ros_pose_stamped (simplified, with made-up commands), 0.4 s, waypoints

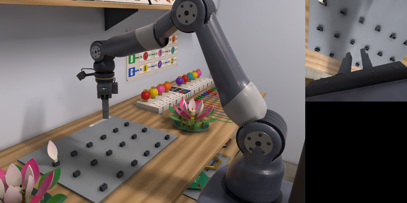R 577 45 162, -5 3 -100, 67 -74 -6, 26. Base. Camera -26 664 525, 51 -79 -34, -83 -56 4
pose: {position: {x: 0.5774, y: 0.0448, z: 0.1617}, orientation: {x: -0.934, y: -0.357, z: 0.017, w: 0.025}}
gripper: {position: 0.0262}
base: {forward: 0.0000, left: 0.0000, turn_left: 0.000}

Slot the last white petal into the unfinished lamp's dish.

pose: {position: {x: 0.6160, y: 0.1274, z: 0.1509}, orientation: {x: -0.816, y: -0.578, z: 0.017, w: 0.024}}
